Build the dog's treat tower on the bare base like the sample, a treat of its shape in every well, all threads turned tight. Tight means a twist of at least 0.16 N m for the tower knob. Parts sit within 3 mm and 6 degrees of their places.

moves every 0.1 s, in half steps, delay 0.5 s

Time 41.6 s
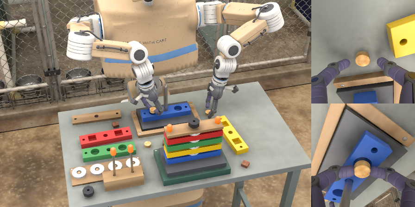C540 R494814614516598514432500573020t500480629i500517630e431727604 L551822623479598499505500400047t500533646i500469646e606729652

Rt500501499i500498499 Lt500498501i500501502
Rt500499500i500501500 L500498502500500502500i500503501
Rt500497500i500503500 Lt500495500i500504500
Rt500495500i500505500 L498498502500500500500t500495500i500504500
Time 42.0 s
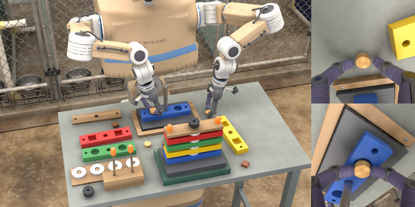C540 R494815614516598514432500573020t500480629i500517630e431728603 L551823623479598499505500400029t500524645i500478645e606730652

Rt500490502i500511500 Lt500497499i500505498
Rt500494501i500509500 Lt500495498i500510497
Rt500497500i500506500 Lt500493497i500514495
Li500512496
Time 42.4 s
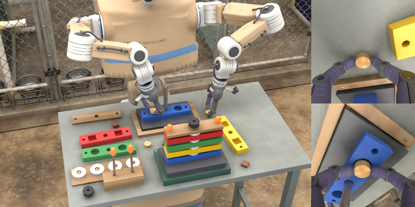C540 R494815614516598514432500573023t500479629i500518630e431728603 L552823623479598499505500400026t500522646i500479647e606730652

R498494502t500497500i500504500 L498494502t500492497i500512496
R498476502500502500500i500504500 L496478502
R494460499500506498500t500497500 L488462501
R480460485502514498500 L468448498
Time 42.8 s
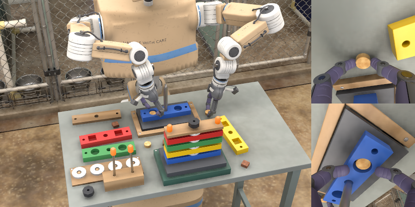C540 R494815614516598514432500573040t500471630i500528630e431728603 L551823623479598499505500400021t500519646i500482646e606730652

R464470467504522497500 L444442495
R450486448505530495500 L422446493e441464473
R439500436503534494500 L408454491e429466467
R433508434503536494500 L406470491
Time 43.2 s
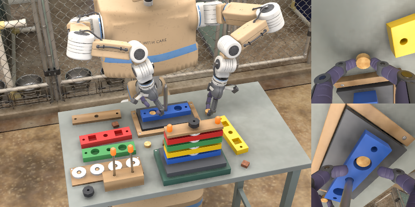C540 R494811614516598514433501575047t500468630i500531630e430726604 L551819623479598499505500400020t500519645i500482646e606728653

R432510431503538492500e421518505 L408482491500500500500
R432510431503538492500 L426496493
R432508429501538492500 L442502495
R434508432501538492500 L470504500
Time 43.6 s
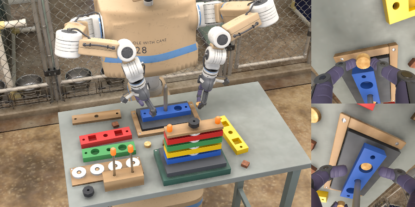C540 R487807606521597513447500585048t500467630i500532630e420725604 L539810622479598499505500400020t500519645i500482646e599722650

R434510432501538492500 L490500503
R436510432501538494500 L502498502
R436508432499540494500
R436508432499538494500
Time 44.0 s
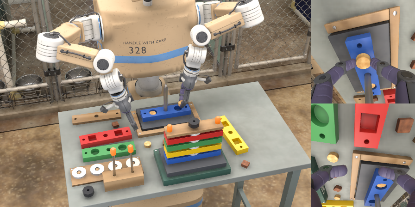C540 R473810591530595509471500596048t500467630i500532630e404729605 L522807619480598500505500400020t500519645i500482646e584719643

R435508434499538492500
R436508432497538492500
R437508434497538494500
R437508434497538494500
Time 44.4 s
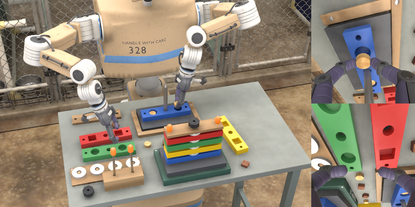C540 R459812576536593501498500600048t500467630i500532630e392734608 L519808619479598499505500400020t500519645i500482646e581720641

R435508434497538494500e489510505
R439508436495536495500
R445510441495534495500
R459518455495528495500
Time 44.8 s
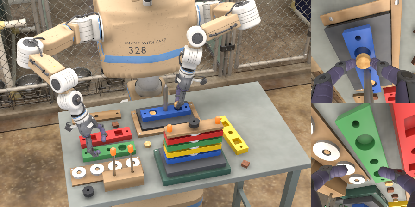C540 R445814561541591490526499597048t500467630i500532630e384739611 L519808619479598499505500400020t500519645i500482646e581720641

R473520473496520498500
R487512488498512500500
R498500498498504500500
hold
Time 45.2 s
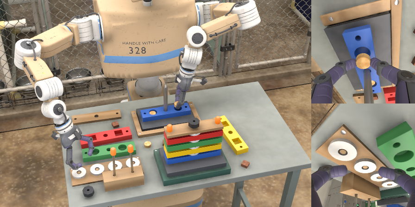C540 R432817546540589477550499587048t500467630i500532630e381741612 L519808619479598499505500400020t500519645i500482646e581720641

hold
R502498504
hold
R503498504
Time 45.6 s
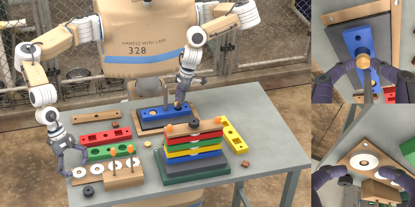C540 R426820540539587471561499579048t500467630i500532630e380745612 L519808619479598499505500400020t500519645i500482646e581720641

R505496505 L504498502
hold
hold
hold
R502506504 L503500504
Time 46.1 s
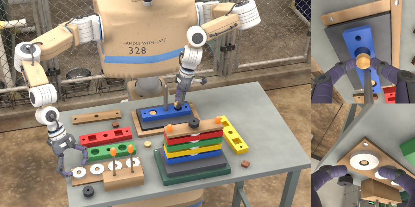C540 R427821540539587471560500580048t500467630i500532630e380745612 L519808619479598499505500400020t500519645i500482646e581720641

R502514504 L505502505
R502518502 L503506504
R502516502 L502510504
R502508502 L502510504
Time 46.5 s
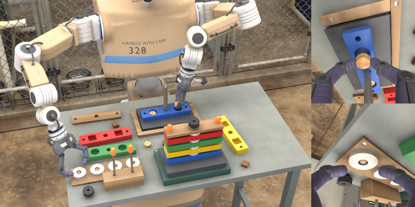C540 R427820540539587471560500580048t500467630i500532630e380745612 L519808619479598499505500400020t500519645i500482646e581720641

L502508502
hold
hold
hold
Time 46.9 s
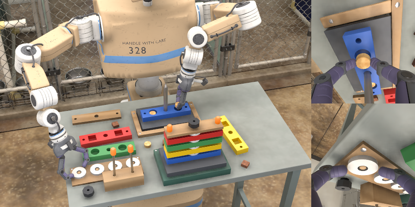C540 R427824540539587471560500580048t500467630i500532630e380747612 L520809619479598499505500400020t500519645i500482646e582720641

Rt500510500i500495500 Lt500496499i500506498
Lt500501500i500501500
Rt500499501i500499500 Lt500502500i500498500
Rt500503498i500487495 Lt500504500i500496500
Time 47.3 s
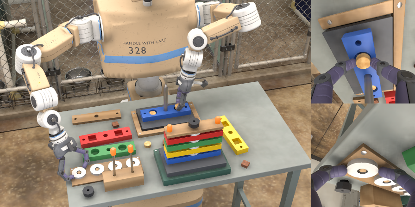C540 R427825540539587471560500580048t500467630i500532630e380747612 L520811619479598499505500400020t500519645i500482646e582722640

Rt500510495i500476489 Lt500507500i500491500
Rt500517492i500471485 Lt500507500
Rt500518492i500474487
Rt500520490i500472487
hold
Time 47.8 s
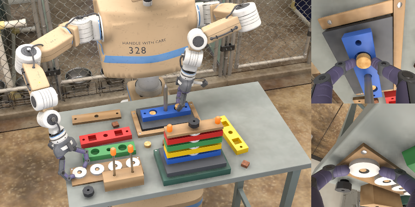C540 R427825540539587471560500580046t500470631i500532631e380747612 L520811619479598499505500400024t500521646i500481646e582722640

hold
R503480504 L502482504498498500500t500506500i500493500
R507460509500496500500 L502466502498496500500t500512500i500488500
R521442523500492500500 L506462501500488502500
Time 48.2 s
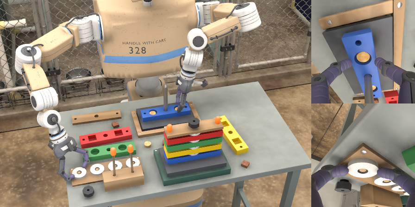C540 R427825540539587470560500580044t500469631i500529629e380747612 L520811619479598499505500400039t500528646i500473646e582722640

R536440535500488500500 L512472497500478504500
R540448537500488500500 L525482491500470504500
R534462534500490500500 L534488484500466504500
R531472530500492500500 L539496480500462504500
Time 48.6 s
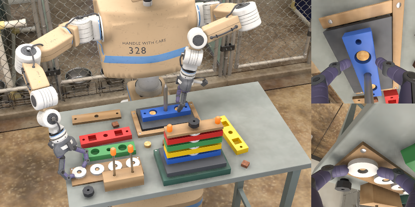C540 R427823541539587471560500580043t500469631i500529630e380747612 L520808619479598498506500400045t500531646i500470646e582721641

R532472532500492500500 L539502480498460504500e529506512
R543466541500488500500 L539506480498460504500e527506511
R554456553500486500500 L539504480498462504500
R563450562502484500500 L540506483498460504500
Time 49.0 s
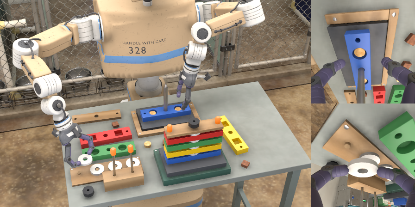C540 R434812547541587474554500584043t500469631i500529630e379742613 L523804617478597495522500403063t500540646i500461646e585719644

R569448567502482500500e517470496 L541506481498460504500
R572450569500482500500e521468494 L539506480496460503500
R570452569500482500500e521470494 L539506480496460503500
R570452569502482498500 L539506480496460502500
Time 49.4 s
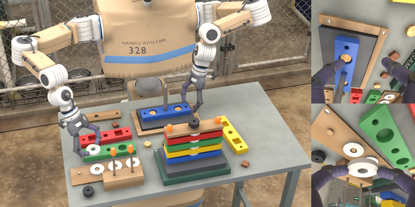C540 R441806554543587476548501588043t500469631i500529630e378739615 L531804612477597487549500413063t500540646i500461646e592720646

R574452571502480498500 L539506480496460502500
R574458571502482500500t500521489i500472487 L537506480496460502500
R574460573500482500500 L537506480496460502500
R574464571500482498500 L537506480496462502500
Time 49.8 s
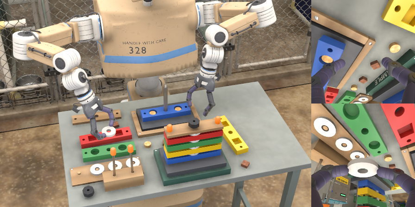C540 R457795569545587482536501593043t500469631i500529630e381732614 L540806607480596478574500433063t500540646i500461646e599723649

R576466574500480498500 L539506480496460502500
R576472574502482500500e558468489 L537506480494460501500
R578476576500482500500 L537506478494460501500
R578478576500482498500 L537506480494460499500
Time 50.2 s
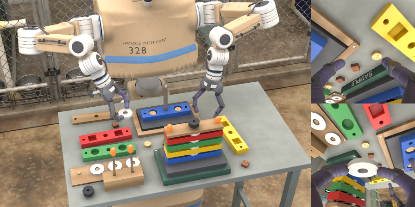C540 R472786584547587488524501597043t500470631i500529630e389726612 L548808602486595471590500457063t500540646i500461646e601725650

R574480573500482498500 L537506480496462500500e491502493
R568482569500482500500 L535506480496462500500e487500490
R561488562500484500500 L535508478494460499500
R545496546502490498500 L532510482494462499500
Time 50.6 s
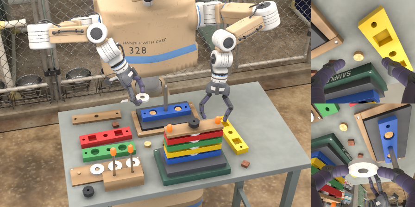C540 R489781599548587494511501599043t500470631i500530631e400719610 L556810597494593465599500484063t500540646i500461646e602726650

R529506530502494498500 L528512483496464500500
R512506514500496498500 L520514488496472498500
L511514493496480498500
R498498504 L502506498498488500500
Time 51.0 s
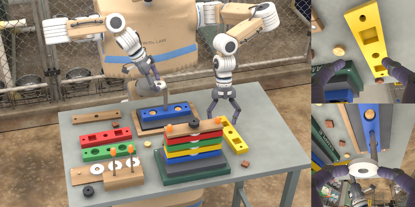C540 R503778613548588500499501600043t500470631i500530631e415715609 L564812593505592462599500513063t500540646i500461646e601727648

hold
Ri500470485 L500498502
hold
hold
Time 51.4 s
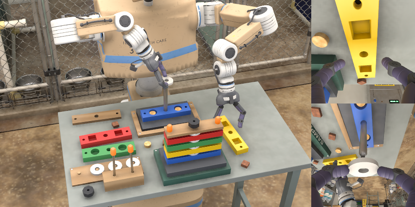C540 R507779617549587502495500600043t500470631i500530631e419715609 L569815590513591462595500532063t500540646i500461646e599729646

hold
R496496500 L496496502
hold
R496498502
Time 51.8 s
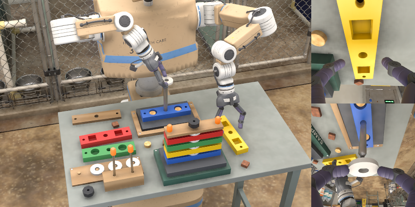C540 R507779617549587502495500600043t500470631i500530631e419715609 L569816589514591462594500535063t500540646i500461646e598730645

hold
hold
hold
R498498500504500500500 L498510504
R498500500506500499500 L498522504
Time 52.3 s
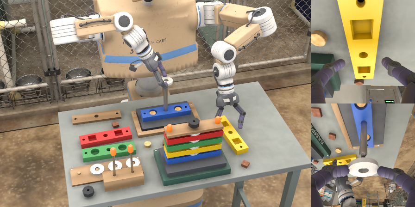C540 R507779617549587502495500600043t500470631i500530631e418715609 L569816589514591462594500535063t500540646i500461646e598730645

R496500500508500499500 L500530502
R496500500508500499500 L500526502
R498506502 L498516504
R500516502
R498522504
R498524502 L500496502
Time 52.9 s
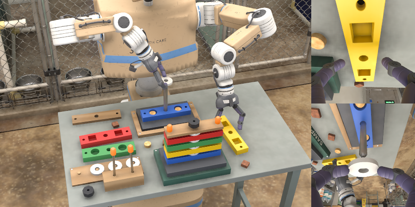C540 R507779617549587504495498600043t500470631i500530631e418716608 L569818589514591462594500535063t500540646i500461646e598731645

R498524502
R500528502
R500540502e503520490
R498556502
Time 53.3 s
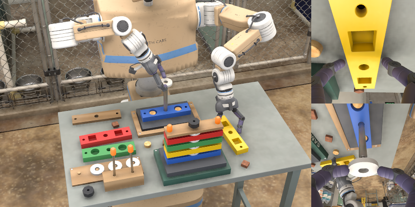C540 R507781616550586508495494600043t500470631i500530631e417719607 L569822590514591462594500535063t500540646i500461646e598734644

R498572502
R500582504
R498580504
R498570502
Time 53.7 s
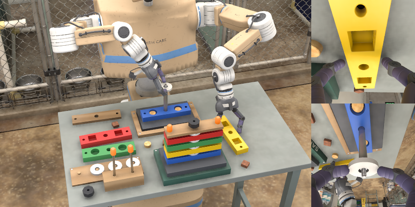C540 R507787616550587508495494600043t500470631i500530631e417722605 L569822589514591462594500535063t500540646i500461646e598734644

R498546502
R498530502
R500516502
R500510502
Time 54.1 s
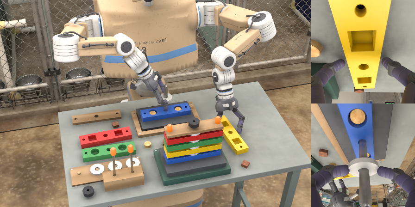C540 R507801616550587508495494600043t500470631i500530631e419730602 L569822589514591462594500535063t500540646i500461646e598734644

hold
hold
R498500502500500502500t500515493i500476490 Lt500494500i500506500
Rt500505498i500491498 L498498502498500498500t500488500i500512500
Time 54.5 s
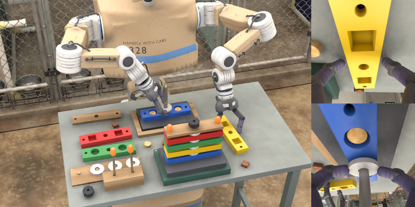C540 R507813616550587508495494600043t500470631i500530631e420738600 L569822589514591462594500535063t500540646i500461646e598734644

Rt500499500i500501500 Lt500488500i500512500
Rt500497500i500503501 L500498502500500500500t500497500i500506500
Rt500496500i500504502 Lt500489497i500518495
R496496502 Lt500478492i500534487
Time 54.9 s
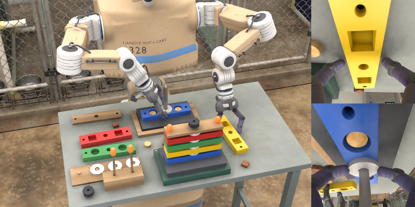C540 R507814616549587507495494600043t500470631i500530631e421739600 L569822590514591462594500535061t500540646i500461646e598734644

R488478501i500502501 Lt500471489i500542481
R478460497500504500500i500500498e475468507 L498494502500502500500
R468456484498510502500i500499498 L498482504500506500500t500470489i500543481
R461464469498518502500t500501499 L496468503500510500500
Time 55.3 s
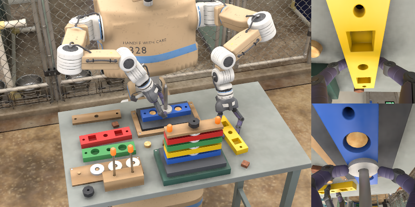C540 R507814616549587508495494600046t500469630i500531631e421739600 L569822589514591461594500535047t500532646i500468647e598734644

R460482445500526502500 L491454507500518500500
R460500427500530502500 L485446508500526500500
R460510413498534504500 L474440513500534500500e509464523
R460514411498534504500 L470438517500536500500
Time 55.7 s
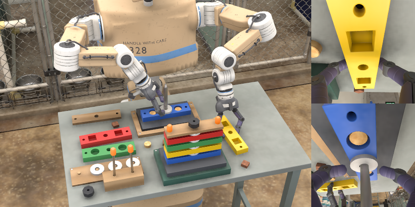C540 R504810616549587506497494600051t500466631i500533632e418736601 L569822589514591462594500534043t500530645i500470646e598734644

R461514407498536504500 L464436518500538500500
R461516407498536504500 L461438520500538500500
R461518407497536506500e496504500 L461442520500538500500
R463516409498536504500 L459442519500538500500
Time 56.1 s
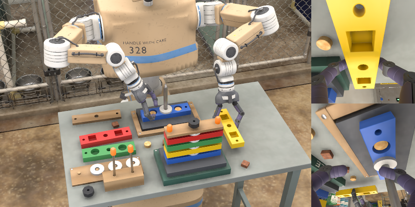C540 R496807602548588497516495599049t500467630i500533631e410733602 L567813590508591460598500520043t500530645i500470646e600729647

R463514409498536504500 L459442519502538500500
R462516411500534504500 L459444521502536500500
R466516415500532504500 L457446521500536500500
R469518426498530504500 L455448521500538500500e491474511
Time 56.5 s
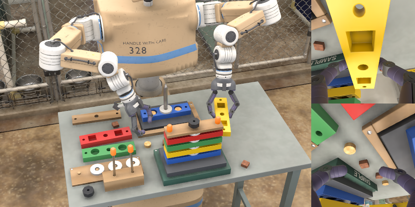C540 R488811582543589484540497591049t500467630i500533631e405736602 L559800594497591459600500493043t500530645i500470646e602722653

R476520445498524504500 L455448521500538500500
R486520466498516502500 L453450523500538500500
R493514487498508502500 L451456524500536500500
L447458526500538500500
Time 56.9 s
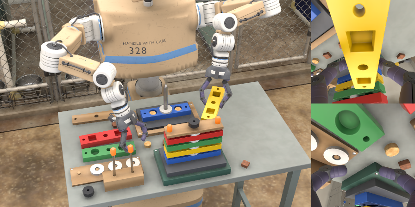C540 R480815562535590475562498579049t500467630i500532631e406738602 L550789598486591462594500466043t500530645i500470646e602717656

R500498502 L442464527502538500500
R500496502500500500500 L440470527502538502500
L438480527500536502500
L438488529500536500500
